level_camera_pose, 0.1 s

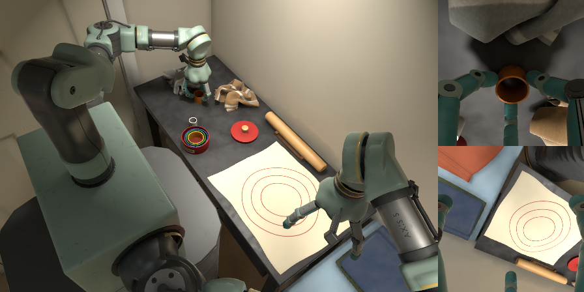R 237 640 286, 0 100 0, -55 0 84, 142, tips 0 -82 147, 71 41 147, -71 41 147. L -63 862 898, 0 100 0, 33 0 94, 39, tips 0 29 146, 23 -13 146, -23 -13 146. Base. Camera 1732, 1 80 60, 100 -2 0
R559660321500600500445500584142t500500500i500500500m500500500 L484716475500600500533500594039t500500500i500500500m500500500 B500500500

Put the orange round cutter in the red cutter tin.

L484716475500600500533500594021t500492497i491506496m509506496
